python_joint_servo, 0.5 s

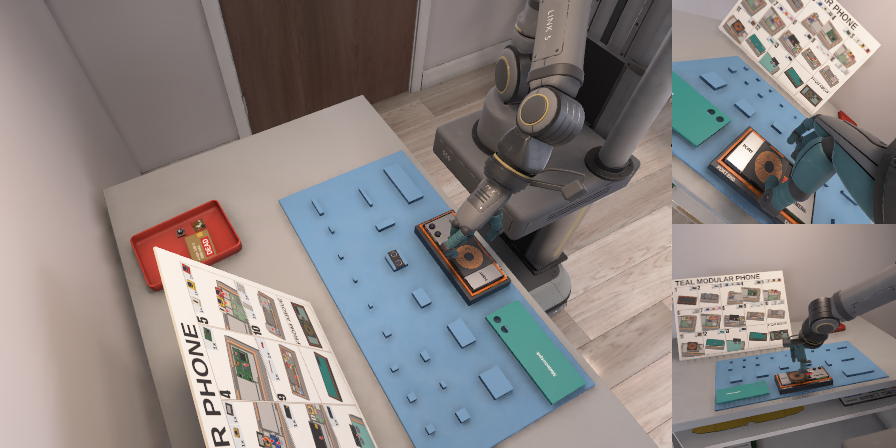R joints -69 -9 -20 130 -45 37 82, 351 241 879, -1 12 -99, 100 0 -1, 33, tips 13 8 92, 12 71 92, 5 36 62. Torso joints 411. Base. Camera 684 509 1490, -23 -54 -81, -89 45 -4
arm.servo_j([-1.207, -0.165, -0.354, 2.264, -0.789, 0.653, 1.436])
arm.gripper.move(0.033)
arm.move_thumb(0.013, 0.008, 0.092)
arm.move_index(0.012, 0.071, 0.092)
arm.move_middle(0.005, 0.036, 0.062)
torso.move(0.411)
base.move(0.000, 0.000, 0.000)

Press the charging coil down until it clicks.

arm.servo_j([-1.190, -0.108, -0.386, 2.231, -0.767, 0.604, 1.395])
arm.move_thumb(0.013, 0.007, 0.092)
